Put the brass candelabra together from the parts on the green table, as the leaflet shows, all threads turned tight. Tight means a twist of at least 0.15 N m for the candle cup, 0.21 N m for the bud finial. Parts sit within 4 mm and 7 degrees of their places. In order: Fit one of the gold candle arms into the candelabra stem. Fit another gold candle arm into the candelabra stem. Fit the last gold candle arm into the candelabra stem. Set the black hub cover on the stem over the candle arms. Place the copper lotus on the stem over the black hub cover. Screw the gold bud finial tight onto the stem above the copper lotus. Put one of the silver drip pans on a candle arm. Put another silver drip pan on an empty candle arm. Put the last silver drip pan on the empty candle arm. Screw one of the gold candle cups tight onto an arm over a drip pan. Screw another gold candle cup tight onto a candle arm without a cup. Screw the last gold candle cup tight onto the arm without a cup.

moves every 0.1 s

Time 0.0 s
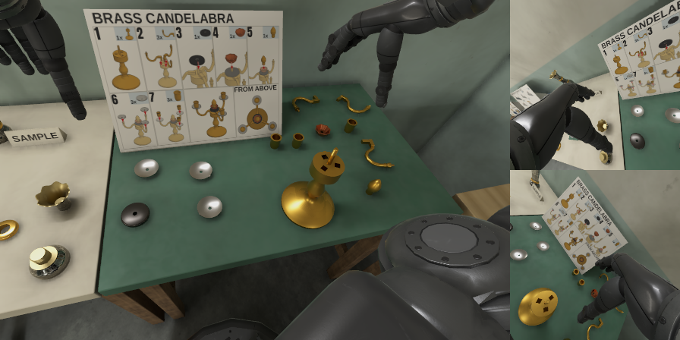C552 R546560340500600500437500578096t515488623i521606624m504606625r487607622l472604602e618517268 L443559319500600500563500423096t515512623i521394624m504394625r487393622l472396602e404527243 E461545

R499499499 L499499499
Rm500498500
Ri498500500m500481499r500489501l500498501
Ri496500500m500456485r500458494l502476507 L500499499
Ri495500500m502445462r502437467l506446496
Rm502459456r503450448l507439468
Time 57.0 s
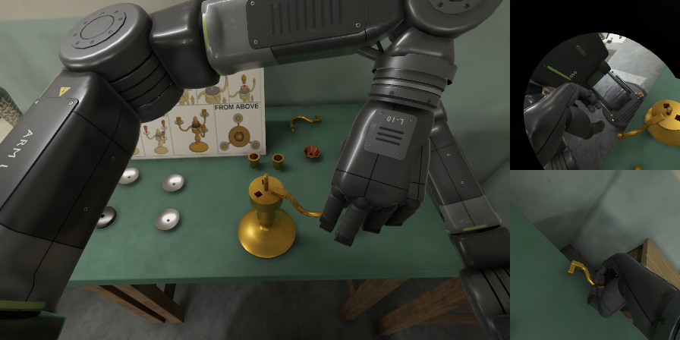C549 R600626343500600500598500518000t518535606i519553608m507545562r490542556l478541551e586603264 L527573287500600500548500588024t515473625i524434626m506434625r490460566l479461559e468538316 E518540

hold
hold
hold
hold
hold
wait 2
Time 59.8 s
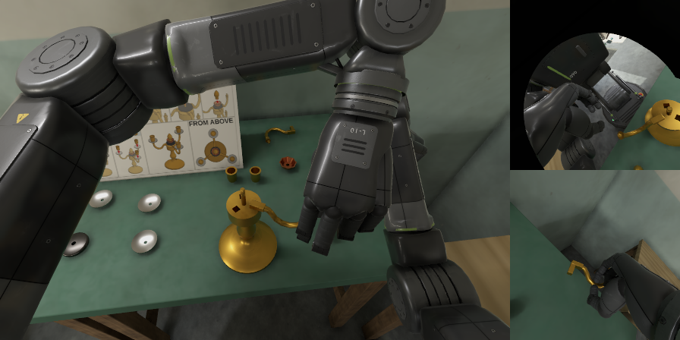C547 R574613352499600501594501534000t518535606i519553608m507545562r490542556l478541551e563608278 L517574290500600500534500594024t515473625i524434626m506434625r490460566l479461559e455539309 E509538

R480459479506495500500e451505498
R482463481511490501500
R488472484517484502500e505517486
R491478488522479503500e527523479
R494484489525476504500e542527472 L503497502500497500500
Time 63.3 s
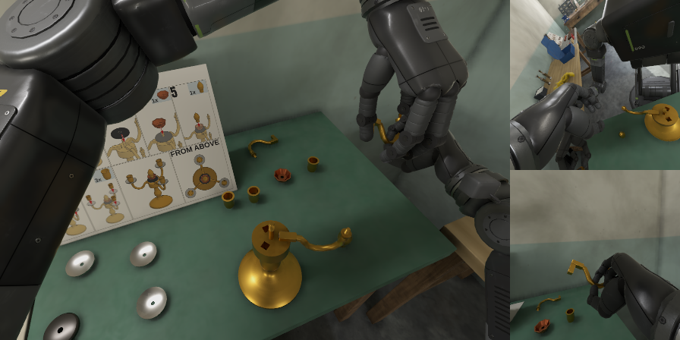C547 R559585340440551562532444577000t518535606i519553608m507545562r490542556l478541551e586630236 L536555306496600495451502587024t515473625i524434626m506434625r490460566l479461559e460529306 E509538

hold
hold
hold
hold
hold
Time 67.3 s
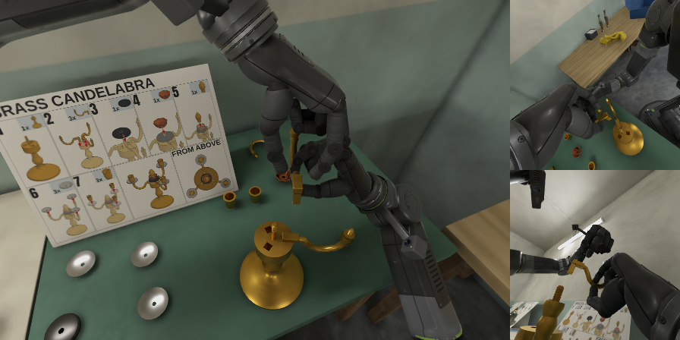C547 R510573310400500492498402520000t518534607i519553608m507545562r490542556l478541551e573631245 L511559300498598479400499505024t515473625i524434626m506434625r490460566l479461559e413525299 E509538

L500514496t500496499i500505499m500503500
L500513496t500494499i500507499m500505500
Rt501514495 L500509497t500494500
L500504498i499505500m500505500
Lt500497500i499504500m500505500
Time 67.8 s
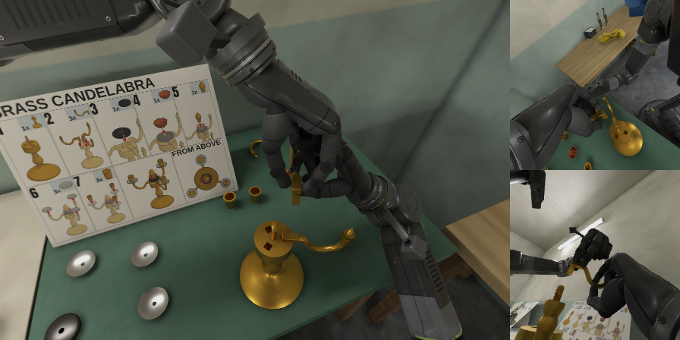C547 R510573310400500492498402520000t518534607i519553608m507545562r490542556l478541551e573632245 L511565299498598479400499505012t515467624i524441625m506439625r490460566l479461559e412527299 E509538

Lt500496500i500499500m500505500
Lt499500500m500505500
Lt500495499i499504499m500502499
Lt501486495i498509498m499506496r500500498l500500498
Lt502477491i498512496m499510494r500500497
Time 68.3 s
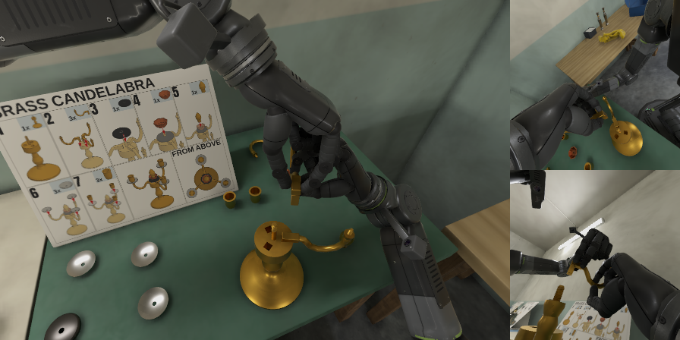C547 R510573310400500492498402520000t518534607i519553608m507545562r490542556l478541551e573632245 L511565299498598479400499505008t515465624i523443625m506442625r490460566l479461559e412527299 E509538

Lt503476490m499511494r500500497l501500497
Li498512496r500500497
Lm500511495r500500497l501499498
Lt502478491i498512495r500500497l500500498
Lr500500497l500500498
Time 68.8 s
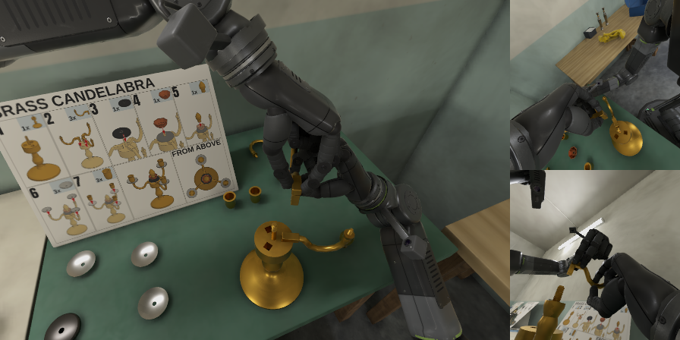C547 R510573310400500492498402520000t518534607i519553608m507545562r490542556l478541551e573632245 L511565299498598479400499505007t515464624i524443626m507442625r490460561l479460555e412527299 E509538

hold
Rt501507497i503490492 Lr500499497l500499498
R501499499t500499500i500499500
Ri500501500
Rt500498500i500502500 Lr500499499l500499498
Rt500498500i500502499
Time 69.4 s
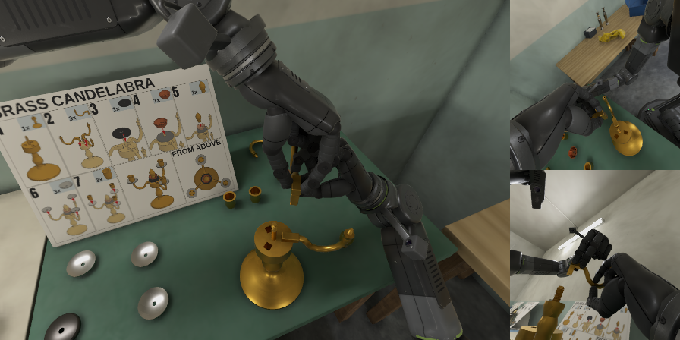C547 R510573310400500492498402520002t518532607i519554608m507545562r490542556l478541551e573632245 L511565299498598479400499505007t515464624i524443625m507442625r490459557l478459552e412527299 E509538

Rt500497500i500503499
Rt499492501i498511500m500499504r500500503l500500502 Lt503478491r499499499
Rt499491499m500499506r500499504l500499503
Ri499508500m500500506r500498507l501498506
R501499499t500500499m500500506
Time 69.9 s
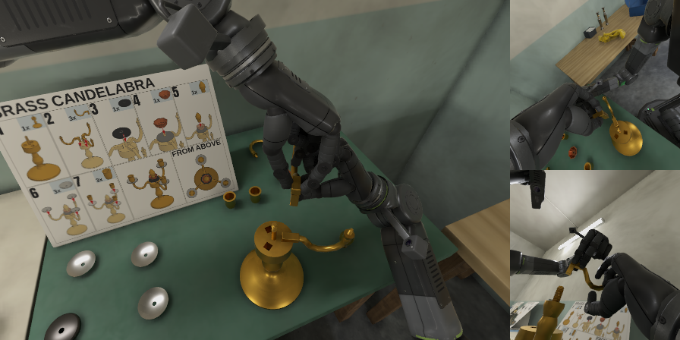C547 R510573310400500492498402520017t517522606i517565608m507544568r490541560l478540554e573632245 L511565299498598479400499505007t515464624i524443625m507442625r490458556l478458551e412527299 E509538

R503499499t501504500i500501500m500500506r500500504l500500503
R507499500t501505500r500500502l500500502
R514499500r500500502l500500502
R520499501t500502500
R523499501r500500502
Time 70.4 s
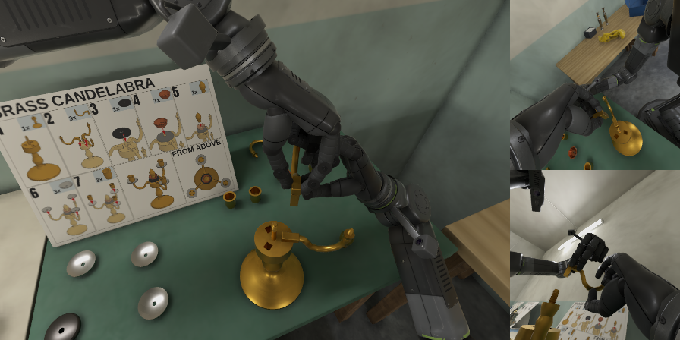C547 R515573310400500492498402520013t518527606i517567608m507544574r490541565l478540559e575631244 L511565299498598479400499505007t515464624i524443625m507442625r490458556l478458551e412527299 E509538

R523499501 L499499499m498512494r500499500
R518499500 L495499499502498500500
R512499500 L491500500503494501500
R505499499l500499501 L486505500506487501500e481489485
L482513501508481501500e477487480
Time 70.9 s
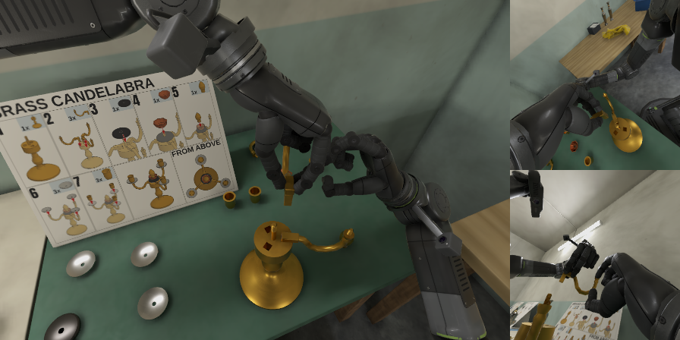C547 R522573311400500492498402520012t517528606i517567608m507544574r490541566l478539559e578630244 L508566299499599483400498497007t515464624i524443625m506442625r490457556l478458551e408525297 E509538

L482523500510476502500e477483477
L485531500511475502500
L491532499510478502500
L495528498508483501500
L498519498505490500500
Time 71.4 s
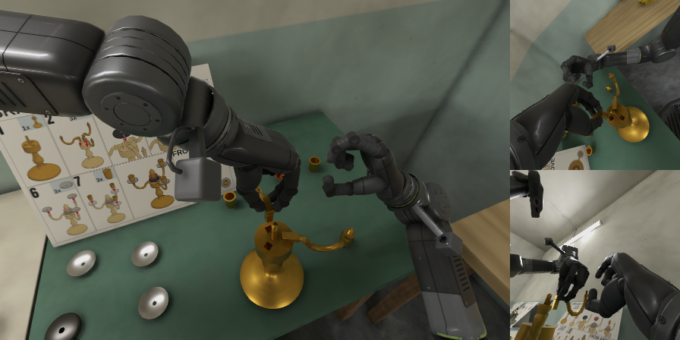C547 R523573311400500492498402520012t517528606i517567608m507544574r490541566l478539560e579630244 L502580300500600498408499461007t515464624i524443625m506442625r490457556l478458551e402518289 E509538

L499511499
L500504500501498500500
hold
hold
hold
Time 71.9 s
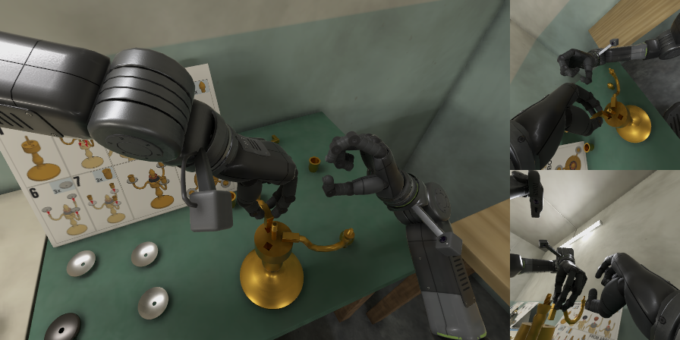C547 R522573311400500492498402520012t517528606i517567608m507544574r490541566l478539560e579630244 L502583300500600500410500457007t515464624i524443625m506442625r490457556l478458551e403518289 E509538

hold
L500499499500500499500
L499501499499499498500
L499502499498498497500
L499503499497497496500e495503498
L499503499498497496500
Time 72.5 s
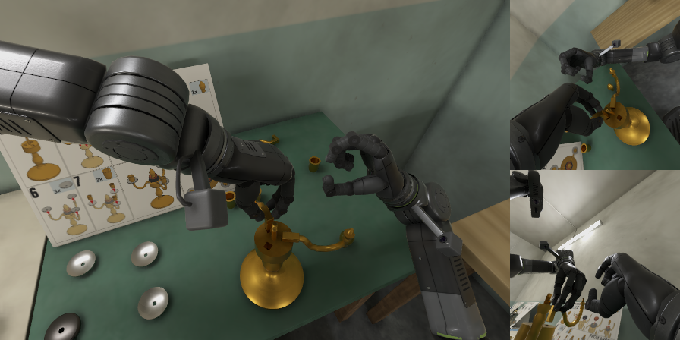C547 R522573311400500492498402520012t517528606i517567608m507544574r490541566l478539560e579630244 L502584300504600497411503455007t515464624i524443625m506442625r490457556l478458551e401519289 E509538

L499502499498497497500
hold
hold
L500500500i497513495
L501501500
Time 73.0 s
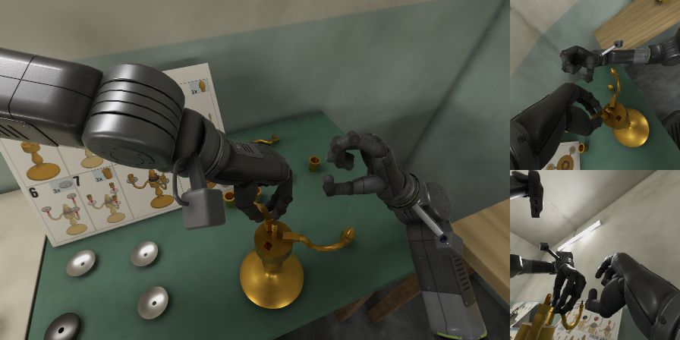C547 R522573311400500492498402520012t517528606i517567608m507544574r490541566l478539560e579630244 L502585300507600496412504453007t515464624i524443625m506442625r490457556l478458551e400520288 E509538

L501502500
L500503499500499500500
hold
hold
hold
L500501499
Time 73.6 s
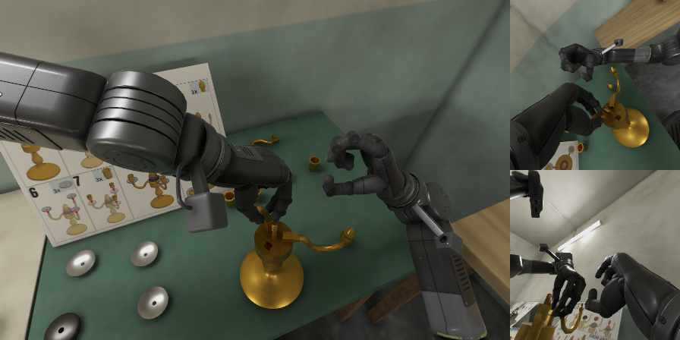C547 R522573311400500492498402520012t517528606i517567608m507544574r490541566l478539560e579630244 L502586300507600496412504452007t515464624i524443625m505442625r490457556l478458551e400520289 E509538

L500503499
L500506499
L500507499
L500506499
L500504499
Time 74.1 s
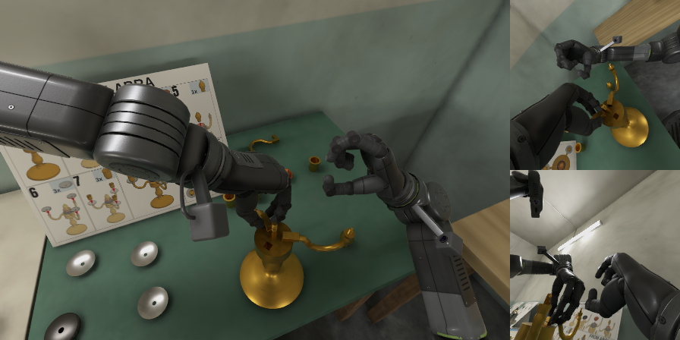C547 R522573311400500492498402520012t517528606i517567608m507544574r490541566l478539560e579630244 L502589300507600496412504452007t515464624i524443625m505442625r490457556l478458551e401522290 E509538

L500502499
hold
hold
L500500500t502483494i498510496m500509495
Lt501494499i499503499m500503499
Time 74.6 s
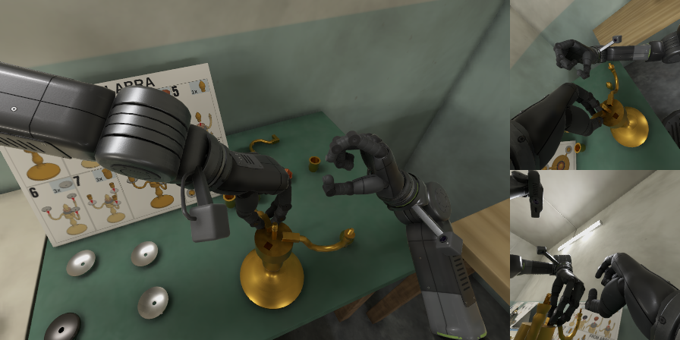C547 R522573311400500492498402520012t517528606i517567608m507544574r490541566l478539560e579630244 L502590300507600496412504452007t516464624i524443625m506442625r490457556l478458551e401522290 E509538

L500499500t500501500i500499500m500499500
Li500499500m500499500
Lt499502500i500498500m500498500
Lt499502500i500498500m500498500
Lt499505500i500495500m500495500r500501501l500501501
Lt499506500r500501504
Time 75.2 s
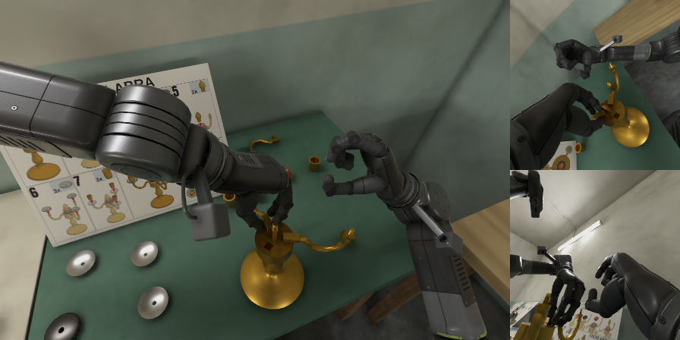C547 R522573311400500492498402520012t517528606i517567608m507544574r490541566l478539560e579630244 L502589301507600496412504452014t516467624i524439625m506438626r490458556l478459551e401522290 E509538

Lt499506500l500501504
L500497499r500501507
L500493499t500501500l501501506
L499490498501501501500t500498500r500501505
L497490496502503502500r500500502l501501504
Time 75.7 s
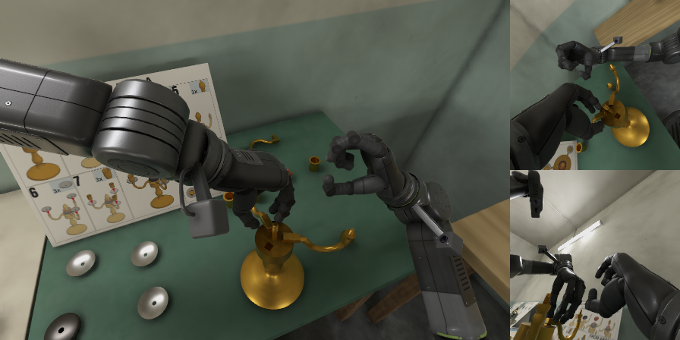C547 R522573311400500492498402520012t517528606i517567608m507544574r490541566l478539560e579630244 L502588300506600496412504452022t515472624i524436625m506435626r490460565l478461558e401521290 E509538

L494492494503504504500r500500501
L492495493503504505500
L493499493503504505500
L496502496
L499503498
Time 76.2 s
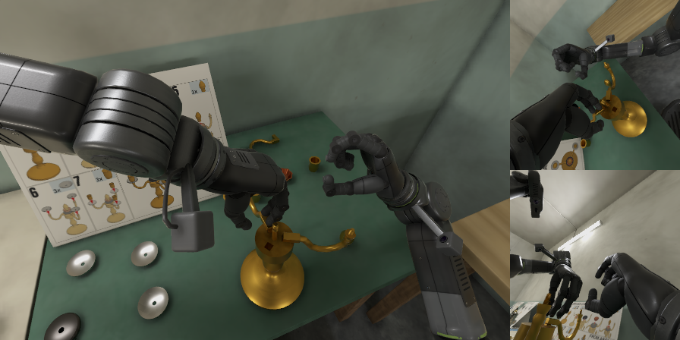C547 R522573311400500492498402520012t517528606i517567608m507544574r490541566l478539560e579630244 L499586298500600501409500458020t515471624i524436625m506435626r490460566l479461559e400519288 E509538

L500504499
hold
L500502499
hold
Li499499500
Lm501500499
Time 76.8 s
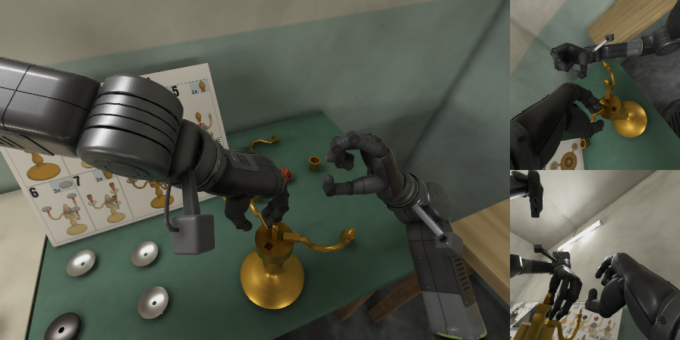C547 R522573311400500492498402520012t517528606i517567608m507544574r490541566l478539560e579630244 L499587298500600500409500458020t515471624i524437625m506436625r490460566l479461559e400520288 E509538

Li500498500
Li500498501m501500500
Lm500500501
L500499499
L500496499i500497501
L500490499i501497501e500492495
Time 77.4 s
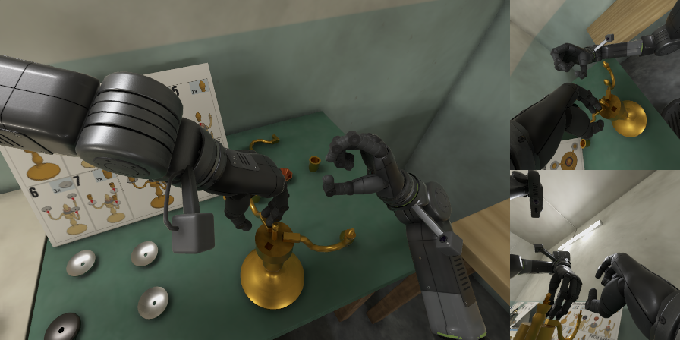C547 R522573311400500492498402520012t517528606i517567608m507544574r490541566l478539560e579630244 L499586298500600500409500458021t515471624i523435626m507436626r490460566l479461559e400520288 E509538

L500482499
L500475498i500501499
L500473499
L500476499
L501481499
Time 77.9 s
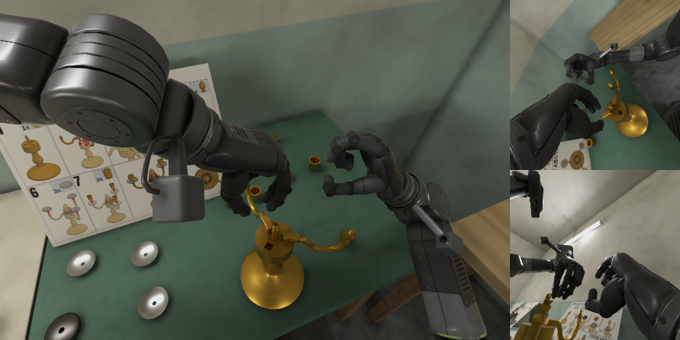C547 R522573311400500492498402520012t517528606i517567608m507544574r490541566l478539560e579630244 L499576298500600500409500458020t515471624i523435625m507436626r490460566l479461559e399516285 E509538

L500489499
L500494499
hold
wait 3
Lt500505501i500493502m499504497
Lt500518502i498479503m498516484
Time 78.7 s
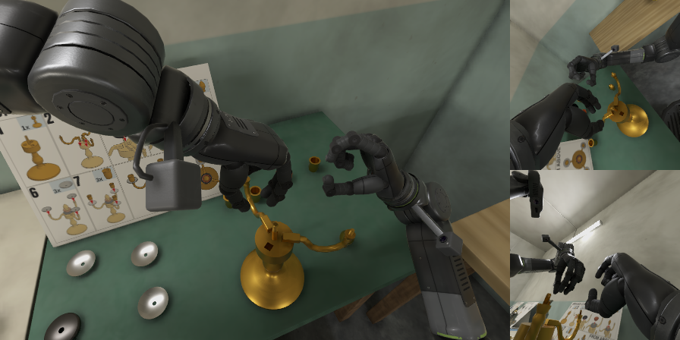C547 R522573311400500492498402520012t517528606i517567608m507544574r490541566l478539560e579630244 L499574298500600500409500458021t515471624i523434626m506437625r490460566l479461559e399516284 E509538

Lt500530501i495469501m499520466
Lt501532499i496468497m501513460
Lt500525497i494480496m501505467
Lm501500484
Lm500500493
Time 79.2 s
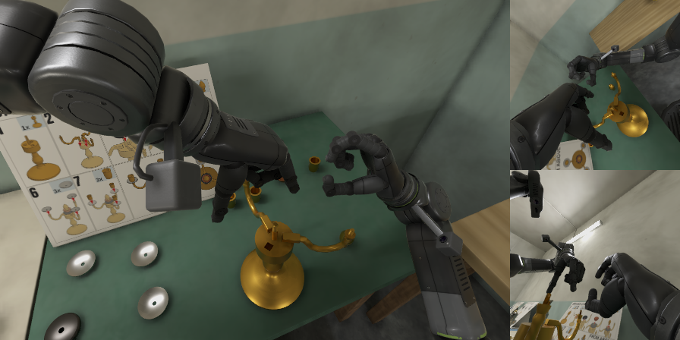C547 R522573311400500492498402520012t517528606i517567608m507544574r490541566l478539560e579630244 L499574298500600500409500458067t515509624i517396625m506456578r490460566l479461559e399516284 E509538

Li499498499m500500498
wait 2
Rt500498502i500502504m500500502
Rt501491511i500512513m499502516
Rt500477517i500526517m498516537
Rt499468514i503530512m499549547
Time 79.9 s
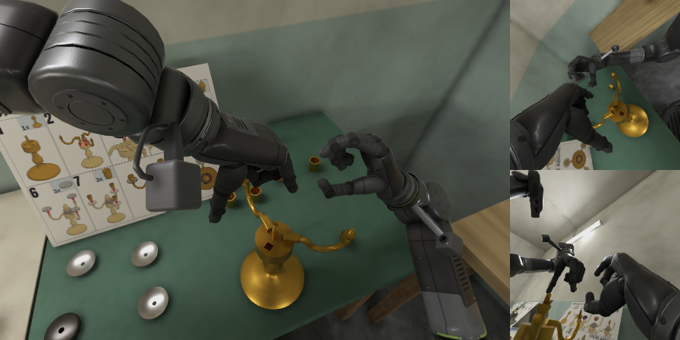C547 R522573311400500492498402520031t518518618i517581622m505546593r490541566l478539560e579630244 L499574298500600500409500458070t515512623i516397625m506456574r490460566l479461559e399516284 E509538

Rt498471506i505522504m501558533
Ri506509500m502540512
Rt498493498i504505498m501521500
Ri502504499
hold
